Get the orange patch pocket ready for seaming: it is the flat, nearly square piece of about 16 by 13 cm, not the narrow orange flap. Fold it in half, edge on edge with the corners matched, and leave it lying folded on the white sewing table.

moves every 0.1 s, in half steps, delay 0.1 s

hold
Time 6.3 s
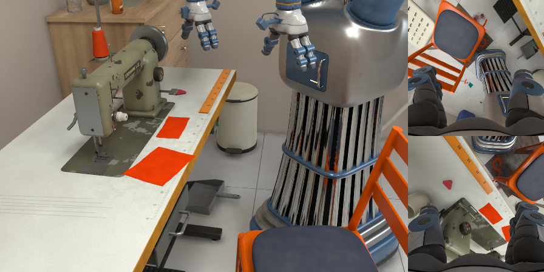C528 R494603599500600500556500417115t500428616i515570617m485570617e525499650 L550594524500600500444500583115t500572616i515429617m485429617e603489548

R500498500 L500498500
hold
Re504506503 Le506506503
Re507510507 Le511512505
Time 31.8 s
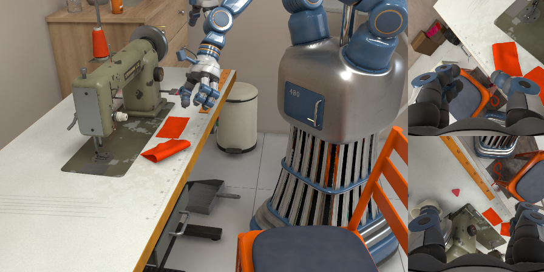C528 R500596610500600500556500417115t500428616i515570617m485570617e545516668 L492621521469575441437530572045t500535616i515467617m485467617e565545594

hold
hold
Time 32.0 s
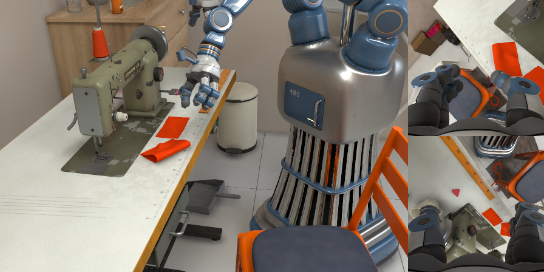C528 R500596610500600500556500417115t500428616i515570617m485570617e545516668 L492621521469575441437530572045t500535616i515467617m485467617e565545594

done
